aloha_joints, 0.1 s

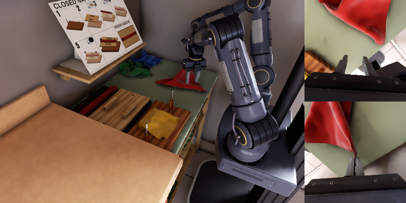R joints 9 21 -8 93 -22 61 -66, 453 -383 106, 0 -5 -100, 85 -52 3, 2. L joints -44 47 7 84 -20 66 9, 381 -129 112, 0 0 -100, -78 -62 0, 41. Torso joints 438. Base. Camera 161 797 680, 35 -71 -61, -89 -45 1
[-0.768, 0.822, 0.122, 1.473, -0.346, 1.148, 0.155, 0.37, 0.163, 0.364, -0.147, 1.626, -0.382, 1.059, -1.143, 0.02, 0.438, 0.000, 0.000, 0.000]

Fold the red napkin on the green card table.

[-0.768, 0.822, 0.122, 1.473, -0.346, 1.148, 0.156, 0.37, 0.160, 0.369, -0.150, 1.613, -0.383, 1.062, -1.127, 0.00, 0.438, 0.000, 0.000, 0.000]
